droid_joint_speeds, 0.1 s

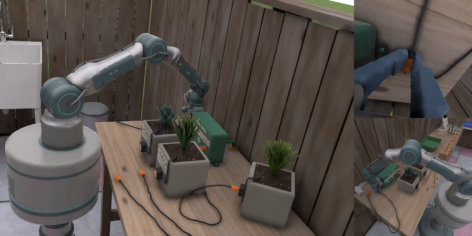R joints -6 61 68 4 50 18, 725 82 832, 1 6 -100, 26 96 6, 13. Torso joints 198. Base. Camera -329 -1190 1646, 54 73 -42, 83 -55 12

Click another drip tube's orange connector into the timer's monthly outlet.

[0.00, -0.18, 0.05, -0.01, 0.13, 0.01, 1.00, 0.000, 0.000, 0.000, 0.00]
